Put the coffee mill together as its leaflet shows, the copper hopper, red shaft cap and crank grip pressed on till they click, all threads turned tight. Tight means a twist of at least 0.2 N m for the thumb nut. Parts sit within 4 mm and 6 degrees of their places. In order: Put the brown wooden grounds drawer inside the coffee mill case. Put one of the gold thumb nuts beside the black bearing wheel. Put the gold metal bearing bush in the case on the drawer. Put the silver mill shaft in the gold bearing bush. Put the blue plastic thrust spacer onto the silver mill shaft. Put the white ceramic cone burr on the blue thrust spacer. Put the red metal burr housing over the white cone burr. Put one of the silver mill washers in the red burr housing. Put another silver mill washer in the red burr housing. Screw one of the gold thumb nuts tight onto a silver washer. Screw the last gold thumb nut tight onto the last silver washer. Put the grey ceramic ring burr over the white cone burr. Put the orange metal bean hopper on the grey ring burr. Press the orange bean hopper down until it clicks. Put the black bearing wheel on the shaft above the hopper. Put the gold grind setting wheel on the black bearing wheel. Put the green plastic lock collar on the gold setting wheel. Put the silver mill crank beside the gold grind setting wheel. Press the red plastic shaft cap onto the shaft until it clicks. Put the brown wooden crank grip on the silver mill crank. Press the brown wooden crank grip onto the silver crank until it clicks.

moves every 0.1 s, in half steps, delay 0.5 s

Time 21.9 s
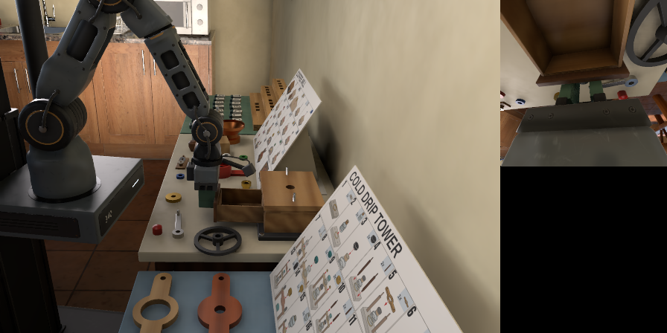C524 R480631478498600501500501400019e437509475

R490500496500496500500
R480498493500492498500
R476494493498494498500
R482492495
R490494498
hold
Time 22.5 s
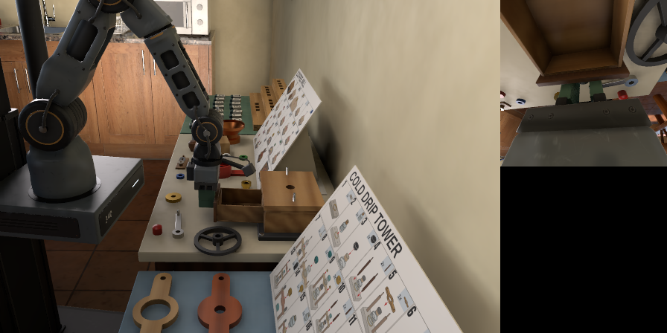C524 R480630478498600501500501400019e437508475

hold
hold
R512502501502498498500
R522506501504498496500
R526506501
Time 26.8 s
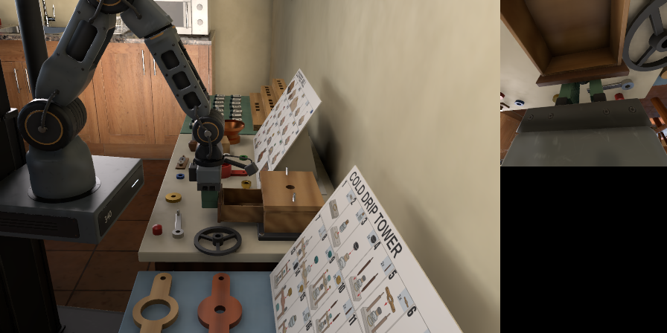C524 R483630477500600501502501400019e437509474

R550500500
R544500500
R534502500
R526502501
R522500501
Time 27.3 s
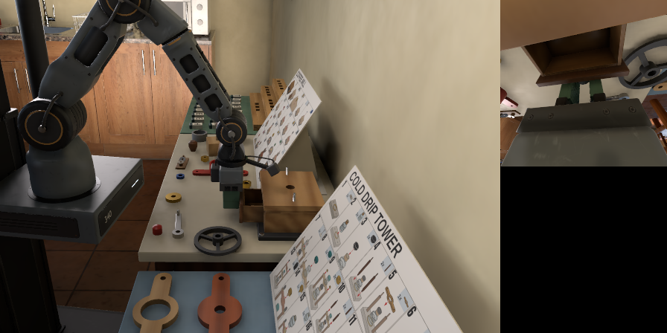C524 R496630478500600501502501400019e443513474

R514500499
hold
hold
R500500500500500500521
hold
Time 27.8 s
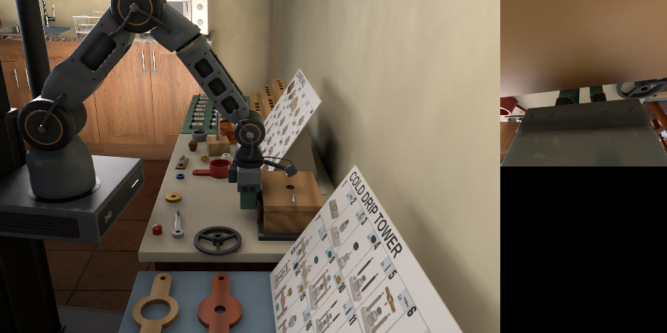C524 R506631478501600501502501400019e449517474

hold
hold
hold
hold
R500496500
R500480500
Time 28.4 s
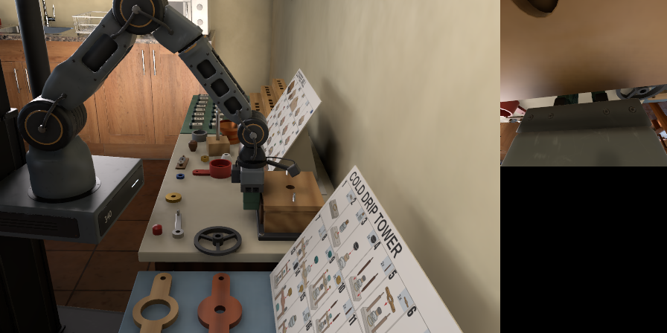C524 R507631478501600501503501400026e450518474

R500458500
R502432500
R510416498500500500495
R541418486
R577430475500500498500
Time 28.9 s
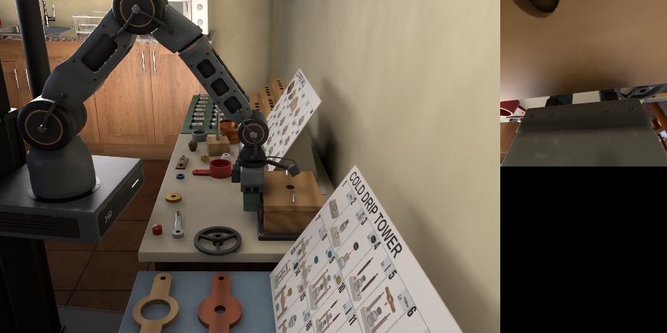C524 R507630478501600501503501400040e450518475

R603446465
R610458463498500496500
R614468463498500496500
R614472463498500496500
R609474465500500496500
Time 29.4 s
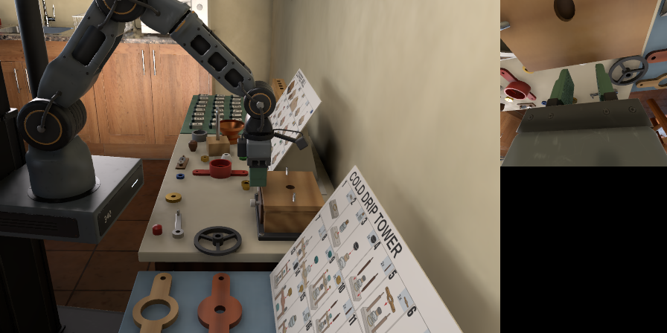C524 R513612477501600501503501400035e443512474

R597478468500500494500
R569486477
R543492486
R522496493
hold
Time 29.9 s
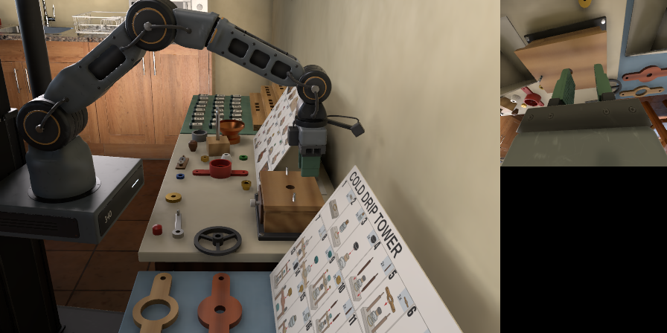C524 R541602468504600500503500400035e457525470

hold
hold
R502522502
R504544502
R506564504
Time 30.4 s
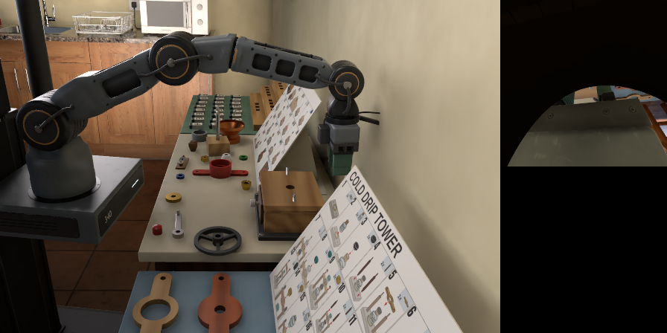C524 R555599463506600500503500400035e467541468

R506570504
R506574504
R506574502
R506574502500500498500
R506572504
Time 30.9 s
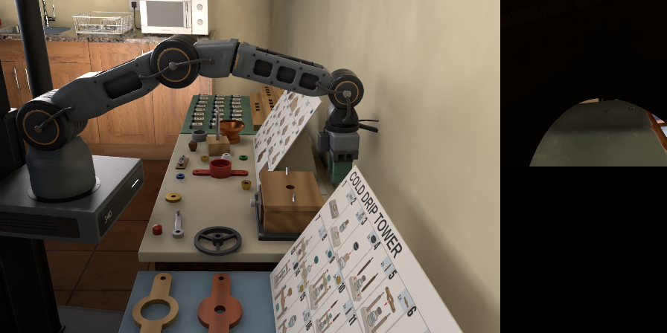C524 R555605464506600500503500400035e468542468

R504570504
R504564504
R504548502
R502532500500498500465
R500516500
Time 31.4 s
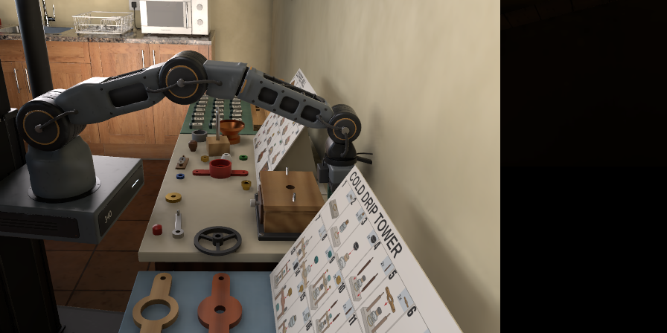C524 R557624464507600500503500400035e472550468

R500506500
hold
hold
hold
hold
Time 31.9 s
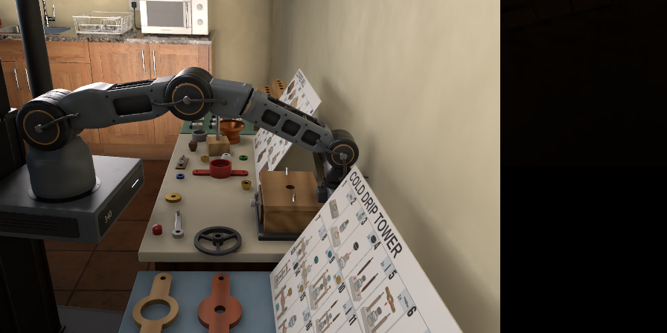C524 R558637465506600500504500400035e474559468

R500478500
R498454500
R496428500
R494416500
R494406500
R494406500
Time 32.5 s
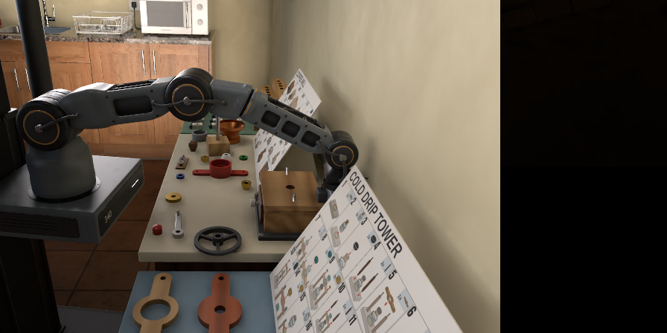C524 R558637465506600500504500400025e474559468

R494408500
R492410500
R480422503
R462442506
R437478513
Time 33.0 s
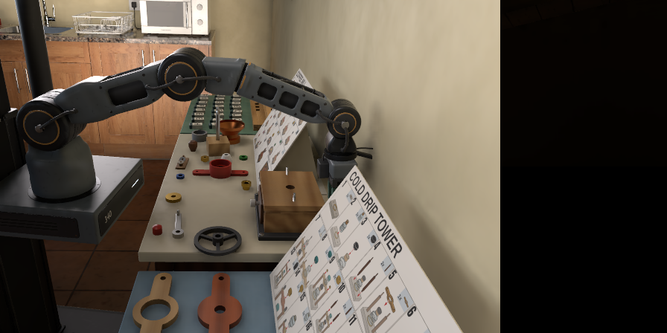C524 R557617465507600500504500400025e471549468

R413508518
R395528521
R383536521
R377540523
R377542525
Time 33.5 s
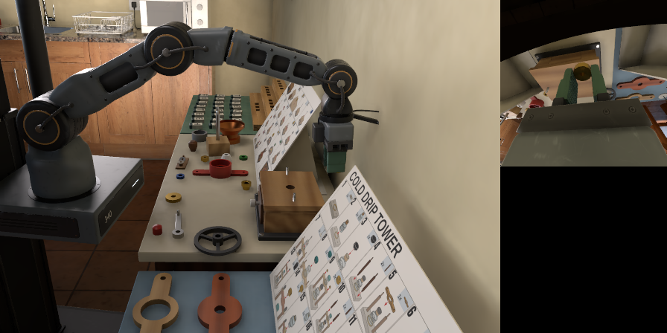C524 R551598466507600500504500400025e465536469

R379542525
R377544523
R381548521
R385556523
R399568521
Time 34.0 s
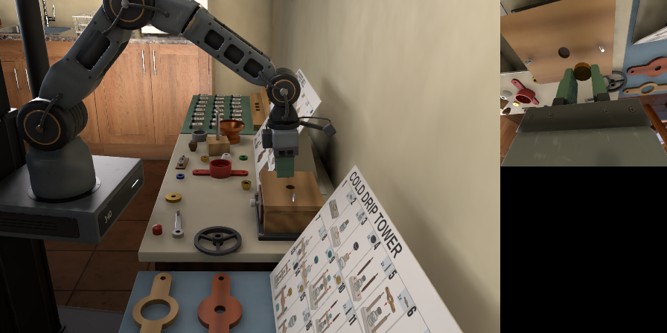C524 R522606471507600500504500400025e447515471

R419576516
R446572510
R472558505
R490534500
R498514500
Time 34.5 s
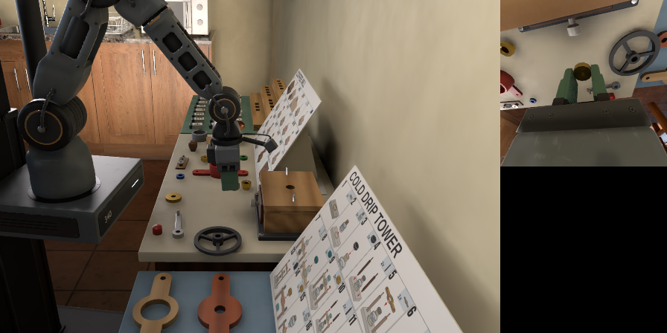C524 R492619477507600500504500400025e432506474

hold
hold
R500500500
R500508500
R500516500
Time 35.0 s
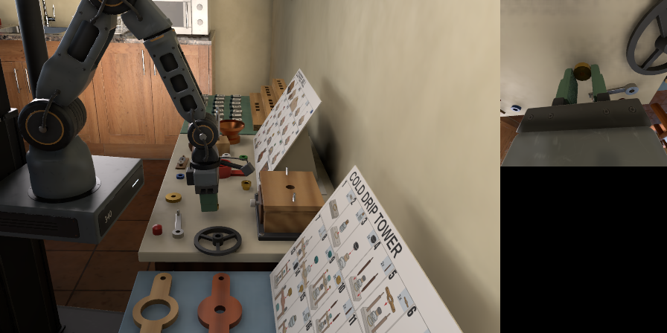C524 R482633478506600500504500400025e437509475

R502518500
R502514500
hold
R500502500
hold
hold
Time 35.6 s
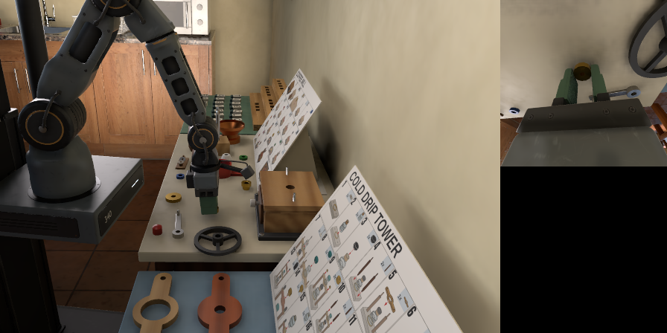C524 R482635479506600500504500400025e439510475

R500500500500500500512
hold
hold
hold
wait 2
R502492504500500500511
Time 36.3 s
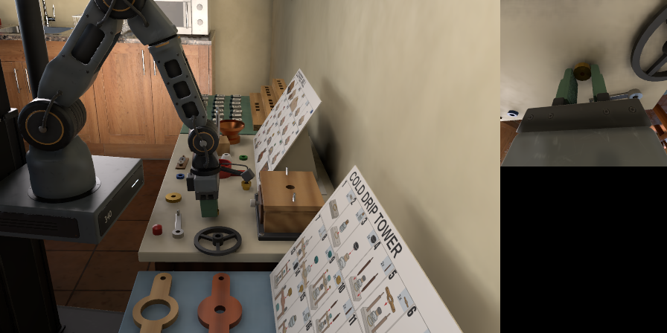C524 R482637479506600500504500400025e441511475

R509476514
R522468537500500502500
R541470568500500504500
R556478594500500506500
R565482605500500506500
R563484605500500504500
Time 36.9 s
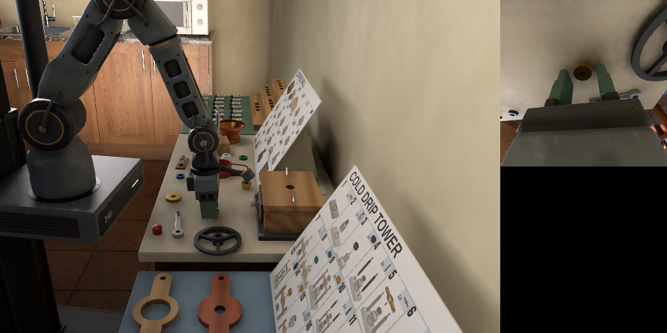C524 R482636479506600500503500400046e440511476

R558488600500500504500
R550490582500500504500
R537494558502500504500
R519496533
R509498514
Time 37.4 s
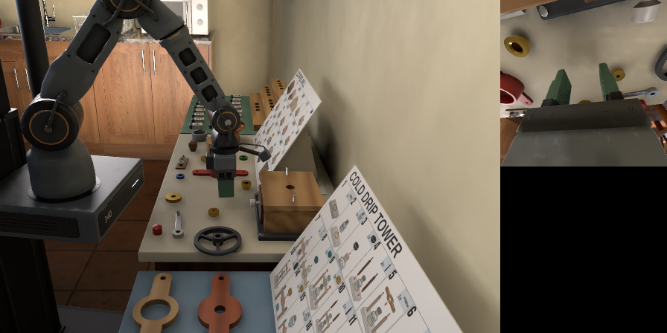C524 R493629497503600500504499400048e441512484

hold
hold
hold
R498520500
R498540500
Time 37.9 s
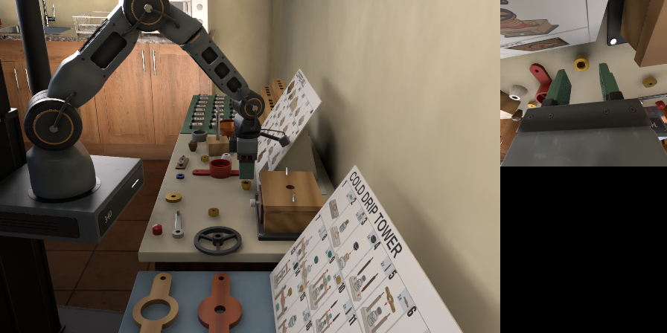C524 R504627516500600500503500400048e447519492

R498544500
R500534500500500500460
R500520500500500500460
R500510500500500500460
hold
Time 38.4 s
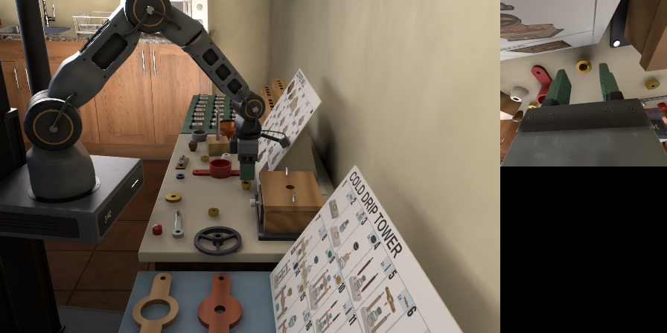C524 R504630516500600500504500400048e447519493

R500500498500500500461
hold
hold
hold
hold
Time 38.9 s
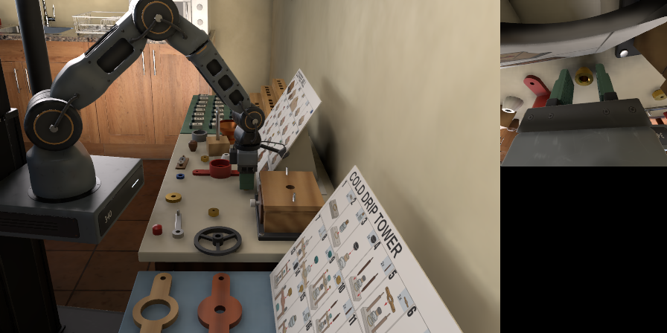C524 R504636516500600500503500400034e451523494

R500480500
R500456500
R504426494
R509408486
R523398469
R534402450
R549422430
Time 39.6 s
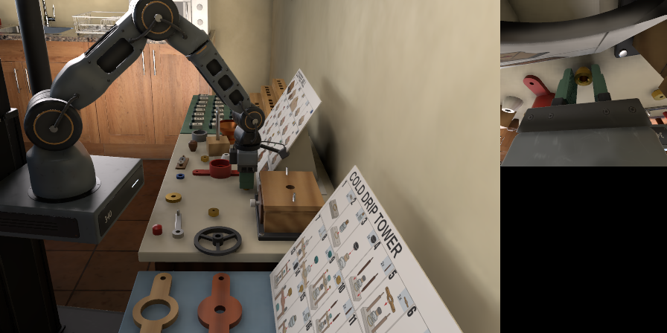C524 R504635516500600500503500400027e451523494

R560446415
R568474405
R568492403
R564508409498500500500
R557516421
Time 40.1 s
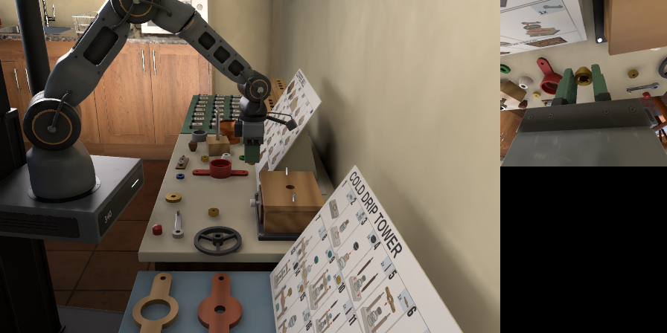C524 R508612510500600500504500400027e442514487

R538526446
R521526471
R508518490
hold
hold
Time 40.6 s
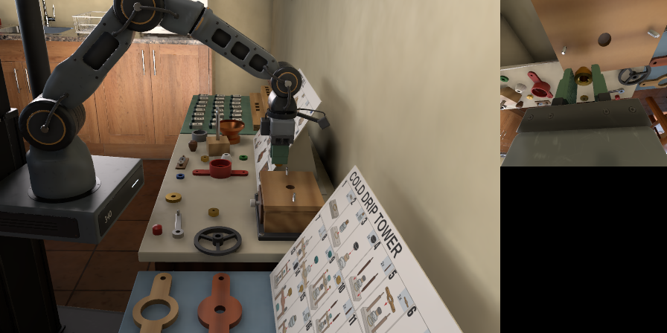C524 R525605487499600500504500400027e449518478

hold
hold
R500510500
R500520500
R500526500
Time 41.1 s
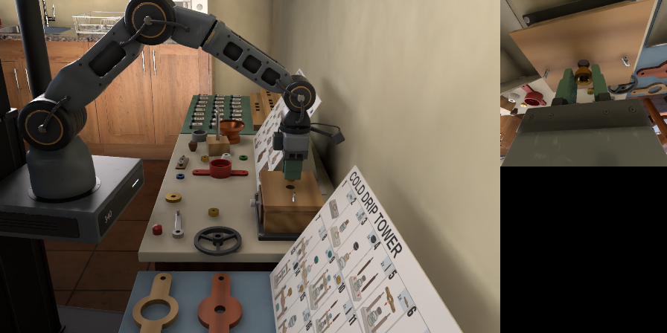C524 R530610479499600500504500400027e455523475

R500526500
R500524500500500498500
R500520500
R500512500
hold
hold
